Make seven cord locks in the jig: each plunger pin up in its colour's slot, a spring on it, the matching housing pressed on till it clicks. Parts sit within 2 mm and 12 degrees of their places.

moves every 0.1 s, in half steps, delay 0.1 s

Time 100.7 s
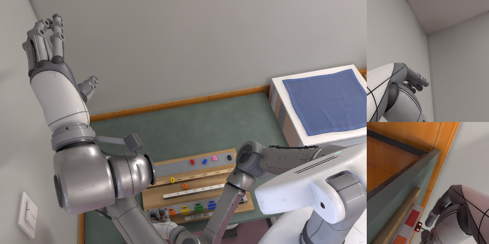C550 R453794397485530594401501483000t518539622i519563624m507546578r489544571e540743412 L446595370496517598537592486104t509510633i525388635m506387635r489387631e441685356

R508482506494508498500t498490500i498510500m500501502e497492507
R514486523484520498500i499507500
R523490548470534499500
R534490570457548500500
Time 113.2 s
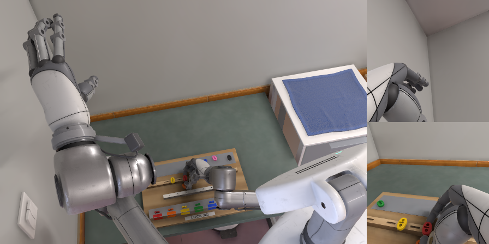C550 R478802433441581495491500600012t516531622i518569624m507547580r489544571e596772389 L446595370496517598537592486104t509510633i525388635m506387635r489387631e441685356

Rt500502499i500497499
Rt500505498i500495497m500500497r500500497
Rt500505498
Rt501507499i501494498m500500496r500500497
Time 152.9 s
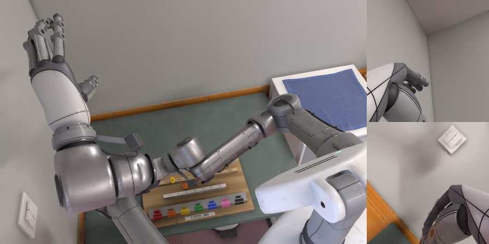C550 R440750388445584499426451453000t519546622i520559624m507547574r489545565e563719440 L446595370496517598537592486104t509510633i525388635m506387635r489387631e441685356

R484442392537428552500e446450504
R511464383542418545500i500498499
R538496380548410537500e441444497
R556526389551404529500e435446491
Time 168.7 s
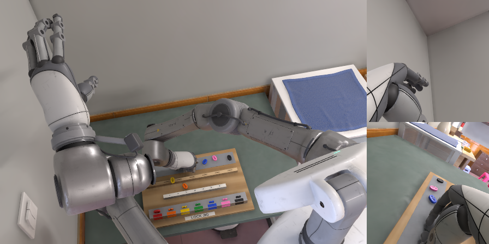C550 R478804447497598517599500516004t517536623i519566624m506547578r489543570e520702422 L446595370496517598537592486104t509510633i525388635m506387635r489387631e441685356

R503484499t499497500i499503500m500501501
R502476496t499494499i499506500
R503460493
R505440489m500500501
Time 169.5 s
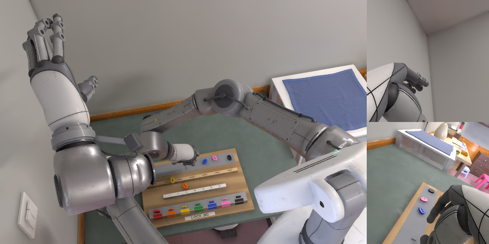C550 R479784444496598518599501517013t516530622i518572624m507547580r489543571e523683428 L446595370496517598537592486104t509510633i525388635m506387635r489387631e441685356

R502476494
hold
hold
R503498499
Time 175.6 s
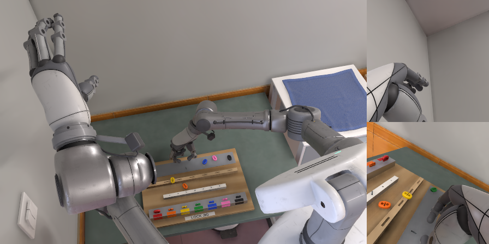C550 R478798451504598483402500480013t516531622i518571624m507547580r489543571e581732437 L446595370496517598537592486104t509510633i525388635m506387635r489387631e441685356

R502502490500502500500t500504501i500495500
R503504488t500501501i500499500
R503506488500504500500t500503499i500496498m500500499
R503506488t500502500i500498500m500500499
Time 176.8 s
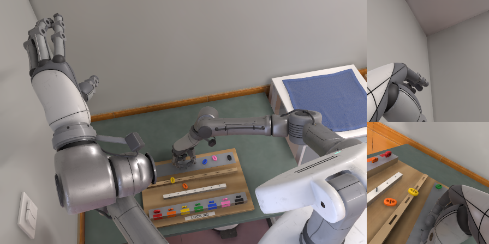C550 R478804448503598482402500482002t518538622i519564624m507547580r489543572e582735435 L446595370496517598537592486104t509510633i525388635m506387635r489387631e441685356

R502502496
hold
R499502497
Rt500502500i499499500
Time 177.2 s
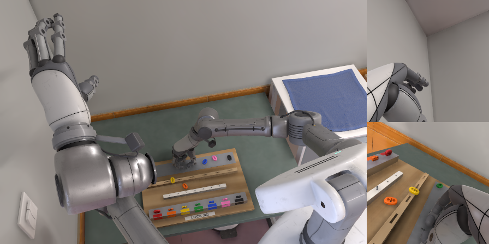C550 R478804448503598483402500482003t517537622i519564623m507547580r489543572e582736435 L446595370496517598537592486104t509510633i525388635m506387635r489387631e441685356

Rt501504500i500496500
Ri500496501
Rt501504500
R503502499500502500500t501504500i501496500
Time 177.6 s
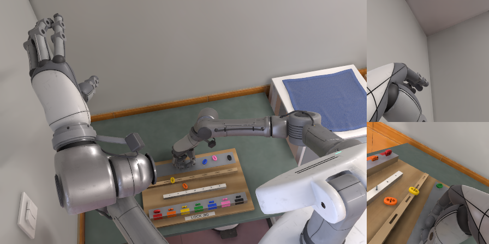C550 R478804448503598483402500482000t518541622i519561623m507547580r489543572e581736435 L446595370496517598537592486104t509510633i525388635m506387635r489387631e441685356

Rt501504500i501496500
Rt500504500i500496500
Rt500501500i500499500
Rt501506498i501495498m500500498r500500498
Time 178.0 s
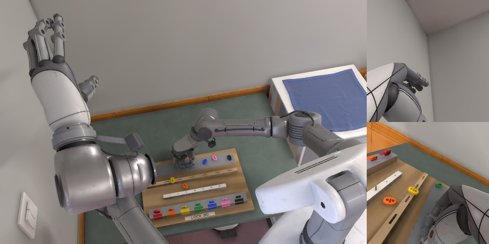C550 R478804448503598483401500483000t519544622i520558623m507547580r489543572e582736435 L446595370496517598537592486104t509510633i525388635m506387635r489387631e441685356

Rt501511496i502490495m500500496r500500497
Rt501512495i502489494r500500497
R502500496t501511496m500500497r500500497
Rt501511495m500500497r500500497
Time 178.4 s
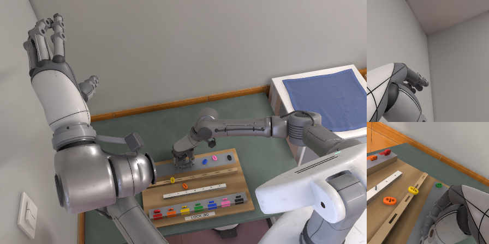C550 R478804448503598483401500483000t519545622i521556623m507547576r489543569e582736435 L446595370496517598537592486104t509510633i525388635m506387635r489387631e441685356

Rt501511495m500500497r500500497
Rt501510495m500500497r500500497
Rt501513494i501488493m500500497r500501497
Rt502517491i502484490m500500497r500501497
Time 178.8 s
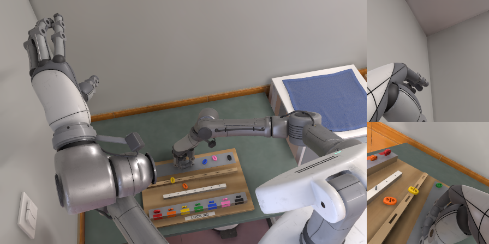C550 R478804448503598483401500483000t519546622i521556623m507547573r489544565e582736435 L446595370496517598537592486104t509510633i525388635m506387635r489387631e441685356

R502498496t502518491m500500497r500501497
R502496496t502518491m500501497
R501494498t502516492i503486491r500501498
Rt501510495i501491495m500501498
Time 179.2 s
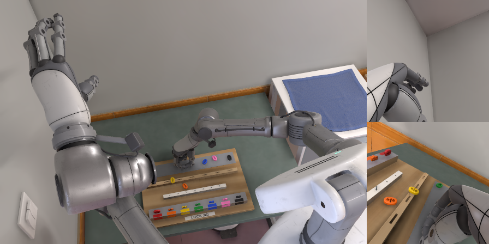C550 R478804448503598482401500483000t519546622i520556623m507548569r489545562e582736435 L446595370496517598537592486104t509510633i525388635m506387635r489387631e441685356

Rt501508497i502493497m500501499r500501499
Rt501508497r500501499
Rt501508496
Rt501508496
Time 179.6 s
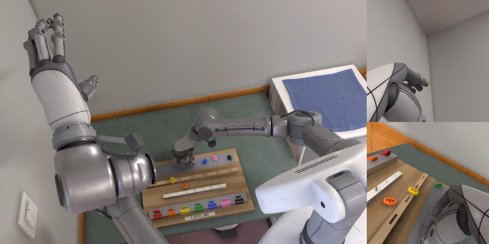C550 R478804448503598483401500483000t519546623i521556623m507549568r489546560e582735435 L446595370496517598537592486104t509510633i525388635m506387635r489387631e441685356

hold
hold
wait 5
R502500496
hold
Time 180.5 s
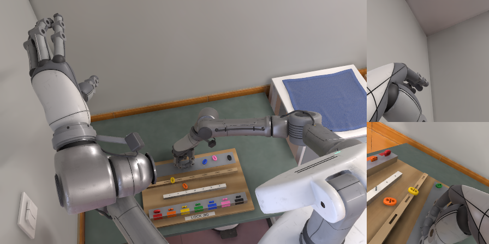C550 R478804448503598483401500483000t519546622i521556623m507549568r489546560e582736435 L446595370496517598537592486104t509510633i525388635m506387635r489387631e441685356

hold
R499500497t501506497i500495497
Rt500502499i500498499
Rt500499500i500501500
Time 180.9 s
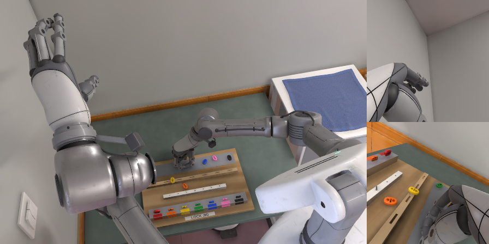C550 R478804448503598483401500483000t519545622i521556623m507549568r489546560e582736435 L446595370496517598537592486104t509510633i525388635m506387635r489387631e441685356

hold
Rt500499500i500502500
Rt500498500
Rt499496500i500504500
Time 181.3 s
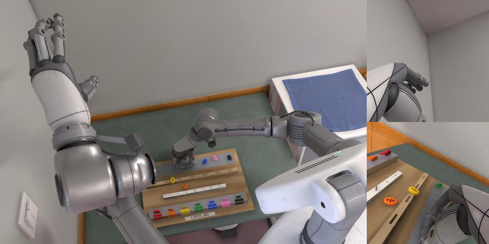C550 R478804448503598483401500483000t519545622i521558623m507549568r489546560e582736435 L446595370496517598537592486104t509510633i525388635m506387635r489387631e441685356

Rt499496500
Rt499496501i500504501
hold
hold
hold
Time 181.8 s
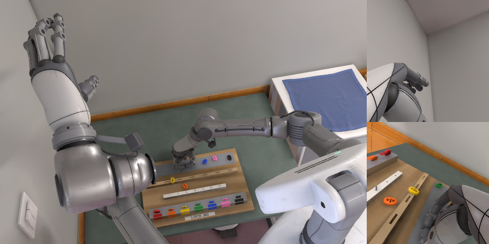C550 R478804448503598483401500483000t518541622i521561623m507549568r489546560e582736435 L446595370496517598537592486104t509510633i525388635m506387635r489387631e441685356

R502500496t500500501i498501501m500498513r500497511
Rt500504501i498497501
Rt501504500
Rt501505500i500495500
Rt500504499i500497499m500501500
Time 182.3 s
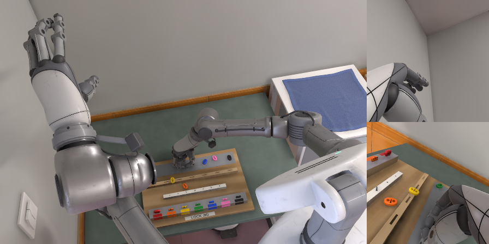C550 R478804448503598483401500483000t519544623i519559624m507546580r489543571e582736435 L446595370496517598537592486104t509510633i525388635m506387635r489387631e441685356

Rt501511496i502490495m500500497r500500498
Rt502518491i503484490r500500497
Rt502519490i504482489m500500496r500500497
Rt502519490m500500497r500500497
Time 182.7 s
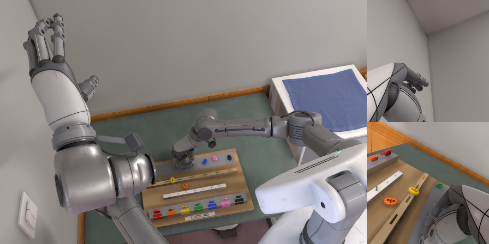C550 R478804448503598483401500483000t519546622i520557623m507547577r489543568e582736435 L446595370496517598537592486104t509510633i525388635m506387635r489387631e441685356

Rt502519490m500500497r500500497
Rt502519490m500500497r500500497
Rt502519490m500500497r500501497
Rt502519490m500500497r500501497
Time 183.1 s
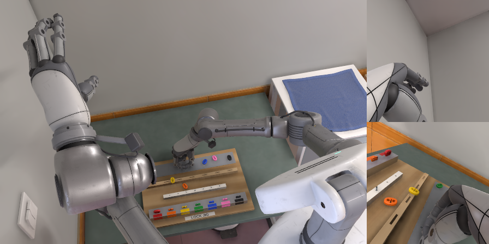C550 R478804448503598483401500483000t519546622i520557623m507547574r489543565e582736435 L446595370496517598537592486104t509510633i525388635m506387635r489387631e441685356

Rt502519490m500500497r500501497
Rt502519490m500500497r500501497
Rt502519490m500500497
Rt502519490m500501498r500501499
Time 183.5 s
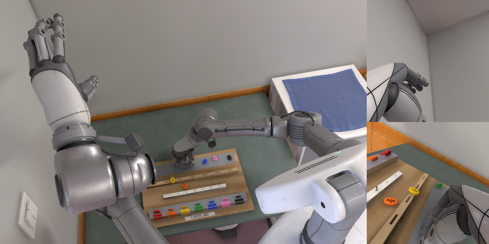C550 R478804448503598483401500483000t519546622i520557623m507547570r489545561e582736435 L446595370496517598537592486104t509510633i525388635m506387635r489387631e441685356

Rt502519490m500501498r500502499
R501498498t502519490m500502499
R501496498t502519490
R501494498t502517491i503486491
R501492498t501512495i502491495m500500499
R502492496t501509496i501493496
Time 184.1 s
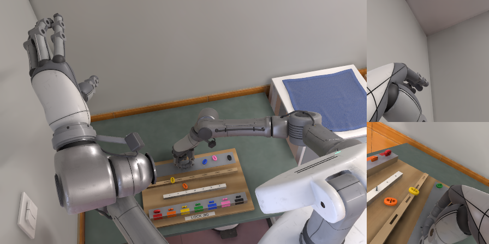C550 R478804448503598483401500483000t519546622i520556623m507549568r489547560e582735435 L446595371496517598537592486104t509510633i525388635m506387635r489387631e441685356

R502490496t501509496
R501486498t501509496
R499478497t501509496m500500501
R499462497
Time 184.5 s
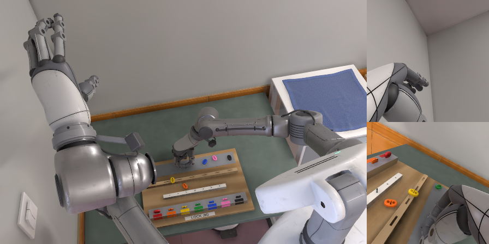C550 R478802448503598483401500483000t519546623i520557623m507549567r489547560e583735435 L446595370496517598537592486104t509510633i525388635m506387635r489387631e441685356

R500450496503500499500
R499452482513500501500
R494466463524500504500t501509496
R489484437541498506500t501509496m500500501r500499501
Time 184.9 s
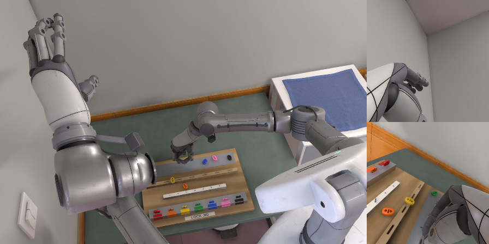C550 R478793446502599489401501483000t519546623i519557623m507549568r489547560e586732437 L446595371496517598537592486104t509510633i525388635m506387635r489387631e441685356

R481494414555498509500t501509496m500499502r500499502
R477498402564500513500t501509496
R476500400568500513500t501509496m500499503r500499502
R474504399570500514500t501509496r500499502
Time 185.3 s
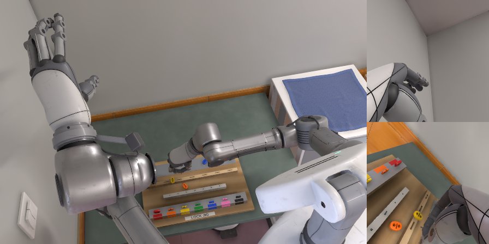C550 R473791429495594534401500483000t519546623i519557623m507548570r489546562e587746427 L446595370496517598537592486104t509510633i525388635m506387635r489387631e441685356

R474506399571500512500t501509496m499500503r500499502
R475506401569500511500t501509496
R477508404569500511500t501509496r500500501
R480508412565500511500
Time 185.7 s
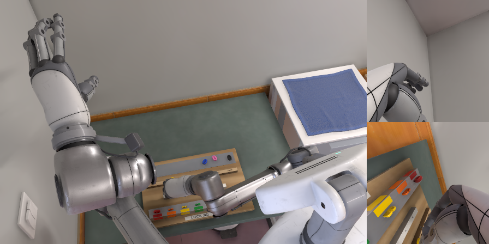C550 R468791413488571570401500484000t519546623i519557623m507547572r489545564e579762408 L446595370496517598537592486104t509510633i525388635m506387635r489387631e441685356

R483508424555500507500
R489506448537500504500e468514463
R494504472521500502500
R497500490508500501500
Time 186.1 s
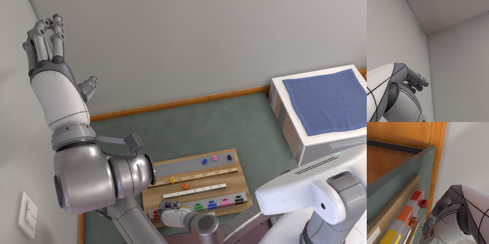C550 R465791400486543589401500484000t519546623i519557623m507547572r489545564e573766399 L446595370496517598537592486104t509510633i525388635m506387635r489387631e441685356

Rt501509496i501493497
Rt501509496m500500499r500500499
Rt501507496i501495497m500501498r500501498
Rt501508496i501494497
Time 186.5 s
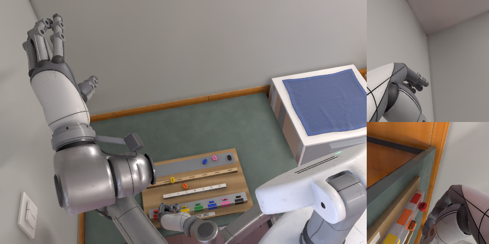C550 R465791399485541590401500484000t519546623i520557623m507548571r489546563e573766398 L446595370496517598537592486104t509510633i525388635m506387635r489387631e441685356

Rm500501498r500501498
R502500501t501509495i501493496m500500498
R504500502
hold
Rt501508496i501495497r500500499
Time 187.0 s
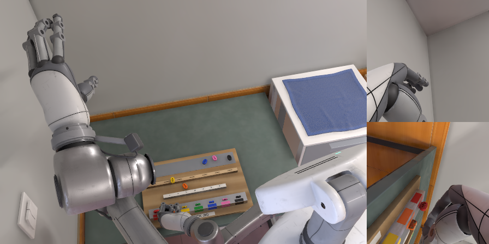C550 R465791400485541590401500484000t519546622i520557623m507548569r489546562e573766399 L446595370496517598537592486104t509510633i525388635m506387635r489387631e441685356

Rt501505498i501497499m500500501r500499500
Rm500500502r500499502
R501500498502500501500t501506497i501496498
R501502498504500500500
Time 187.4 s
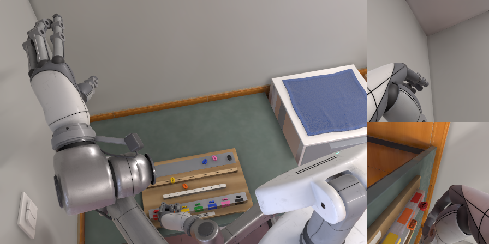C550 R465792400485541590401500484000t519546623i520557623m507548570r489545563e573766399 L446595370496517598537592486104t509510633i525388635m506387635r489387631e441685356

R502504496511500500500t501508496i501494497r500500499
R504506495515500500500
R504506495517500500500t501509496i501493497m500500498r500501498
R502504494513500501500
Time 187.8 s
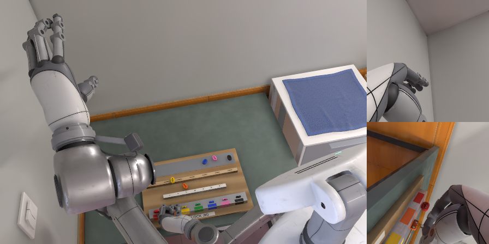C550 R465793399485532594401502484000t519546623i520557623m507548570r489545562e572767398 L446595370496517598537592486104t509510633i525388635m506387635r489387631e441685356

R502502496
R501504498502498501500
R503504499
R503504499500500500500
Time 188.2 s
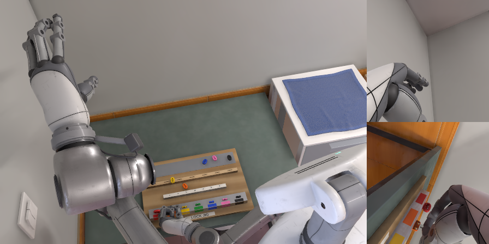C550 R465793399485529594401502483000t519546623i520557623m507548569r489546561e572767397 L446595370496517598537592486104t509510633i525388635m506387635r489387631e441685356

hold
R501502498
R501502498
R501502498
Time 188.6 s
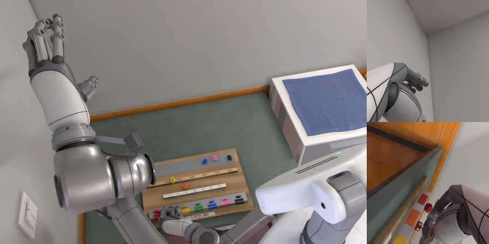C550 R465794399485529594401502484000t519546623i520557623m507548569r489546561e572767397 L446595370496517598537592486104t509510633i525388635m506387635r489387631e441685356

R503502499
R503500499
hold
hold
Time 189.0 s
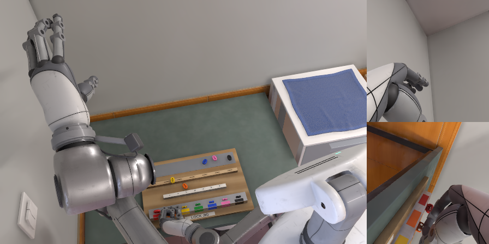C550 R465795399485530594401502484000t519546623i520557623m507548569r489546561e572767397 L446595370496517598537592486104t509510633i525388635m506387635r489387631e441685356

hold
hold
R501500498
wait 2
Rt502509495m500501499r500500499
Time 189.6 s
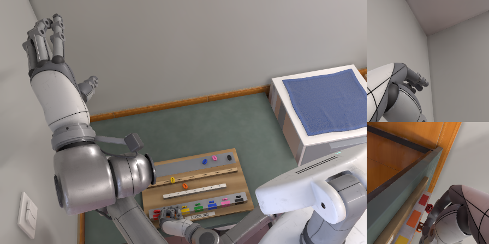C550 R465795399485529594401502484000t519546623i520557623m507548569r489546561e572767397 L446595370496517598537592486104t509510633i525388635m506387635r489387631e441685356

hold
Rt502510495i501492496
Rt502513493i501490494
R503498499t503515492i502488493
